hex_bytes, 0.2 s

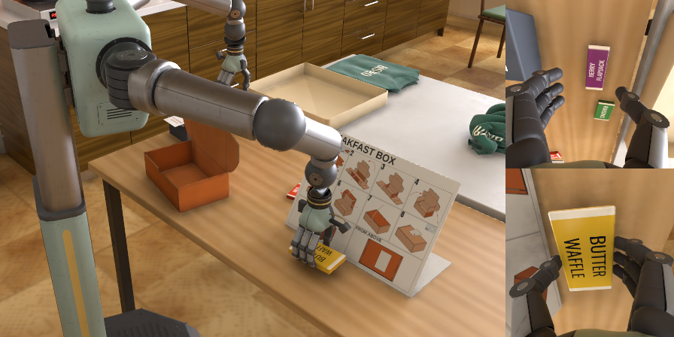R 162 963 1218, 0 100 -1, -66 -1 -75, 70, tips 0 -48 145, 23 40 146, 0 40 146, -23 40 146. L -63 878 2046, 0 100 -1, 76 1 65, 75, tips 0 47 145, 23 -45 146, 0 -46 146, -23 -46 147. Base. Camera 1011, 0 51 86, 100 0 0

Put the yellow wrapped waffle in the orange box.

7E58026287FF8008558EF8008008008008008008008008008008008007FD804802800800800658800800800800800800800800800800800800800800800
